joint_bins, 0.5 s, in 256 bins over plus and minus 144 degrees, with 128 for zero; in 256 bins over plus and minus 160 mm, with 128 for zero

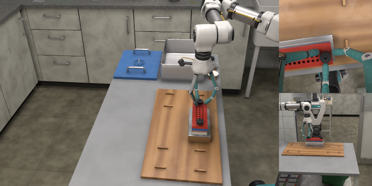R joints 107 43 -90 133 102 -91 -133, 445 -92 102, -1 0 -100, -73 -69 1, 33, tips 0 -23 199, 20 11 199, -20 12 199. Torso joints 280. Camera 659 1005 889, 2 -83 -56, -100 0 -4

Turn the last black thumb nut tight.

128 128 128 128 128 128 126 48 128 128 128 128 128 128 128 128 128 128
